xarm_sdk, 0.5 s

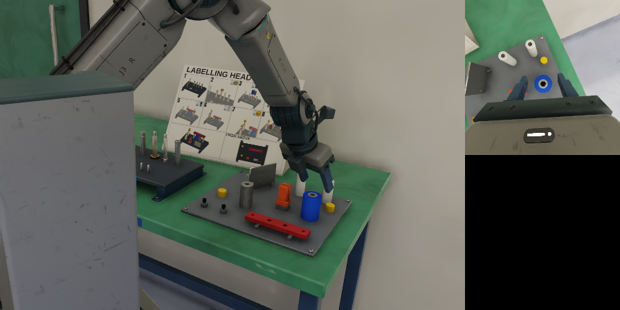R 6 -614 96, 3 -52 -85, -100 -6 0, 62. Base. Camera -563 118 497, 72 -60 -36, -62 -78 5
arm.set_servo_cartesian([6.0, -613.8, 95.9, -180.0, -31.6, -86.8])
arm.set_gripper_position(480)
base.move(0.0, 0.0, 0.0)

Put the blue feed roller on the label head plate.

arm.set_servo_cartesian([6.8, -613.4, 70.0, -180.0, -31.6, -86.9])
arm.set_gripper_position(479)
base.move(0.1, 0.0, 0.0)
